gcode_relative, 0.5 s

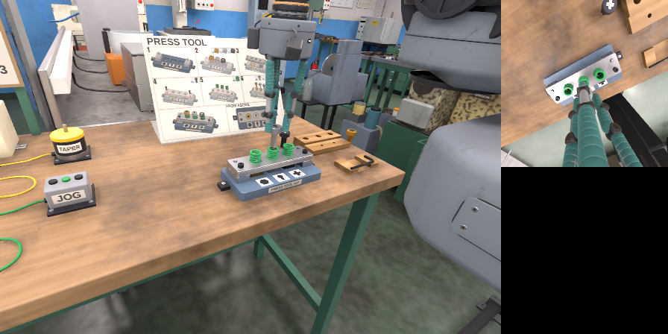R 490 75 134, 0 0 -100, 27 -96 0, 28. Camera 49 396 335, 74 -45 -50, -48 -87 7

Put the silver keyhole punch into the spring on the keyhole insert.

G91 G1 X-0.5 Y-1.1 Z-10.1 A0.0 B0.0 C0.0 S19.5
